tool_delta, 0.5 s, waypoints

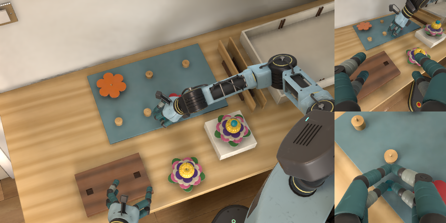R 10 1437 733, -50 84 20, 37 0 93, 0, tips 19 -3 131, 19 8 131, -19 9 130, -19 -12 130. L -70 1266 393, 18 50 85, 98 0 -21, 81, tips 19 49 131, 19 -49 131, -19 -49 131, -19 49 131. Base. Camera 1476, 2 89 46, 100 -3 0

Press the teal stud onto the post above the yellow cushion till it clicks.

R516500476500500500501t500512494i500482490m500485493r500515493 L500500500500500500501t500500500i500500500m500500501r500499500 B500500500
